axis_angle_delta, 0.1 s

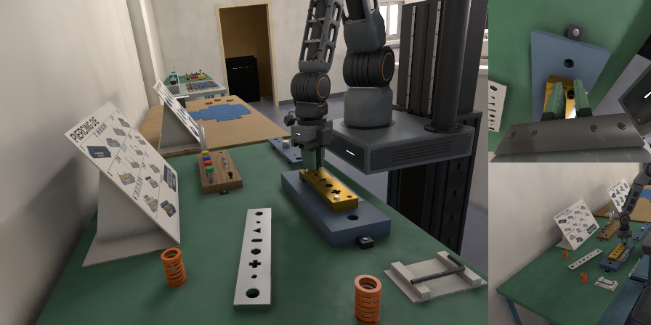R 306 162 77, 0 0 -100, -90 -43 0, 17. Base. Camera 592 870 371, -14 -93 -34, -98 19 -11

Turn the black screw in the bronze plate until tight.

position: 0.0 0.0 0.0; rotation: -0.03 -0.07 -1.00 0.2; gripper: 0.0
base: 0.0 0.0 0.0
